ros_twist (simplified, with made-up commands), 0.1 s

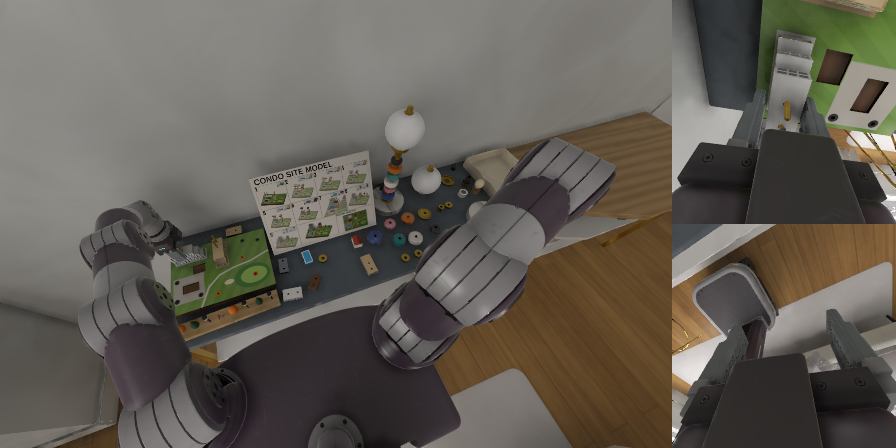R 139 -389 139, 1 -1 -100, -26 -97 1, 94. L 582 345 77, 0 -1 -100, -100 1 0, 42. Base. Camera 9 -24 874, 52 -19 -83, -34 -94 0

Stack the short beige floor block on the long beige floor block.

right_twist: {linear: {x: 0.000, y: 0.000, z: 0.000}, angular: {x: 0.00, y: 0.00, z: 0.00}}
right_gripper: {position: 0.094}
left_twist: {linear: {x: -0.002, y: -0.007, z: 0.000}, angular: {x: 0.00, y: 0.00, z: 0.00}}
left_gripper: {position: 0.042}
cmd_vel: {linear: {x: 0.000, y: 0.000}, angular: {z: 0.00}}
